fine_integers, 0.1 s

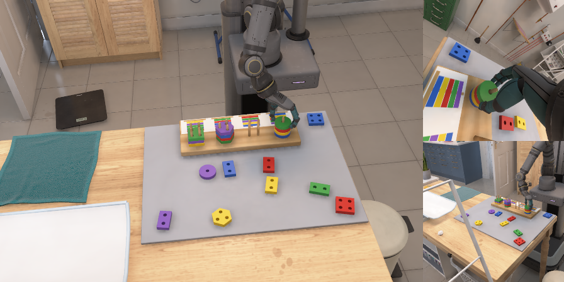R 381 16 832, 1 -1 -100, 51 86 0, 49, tips 13 9 105, 18 71 105, 3 71 105. Base. Camera 1427 -249 1813, -71 3 -70, 9 99 -5
38138,1617,83211,8298,30126,-137,4936,1291,899,10468,1782,7126,10496,342,7063,10522,0,0,0

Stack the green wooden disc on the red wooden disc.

38178,1603,84286,8315,30192,-80,5384,1298,725,10466,1782,7352,10499,343,7287,10525,-4,-3,1
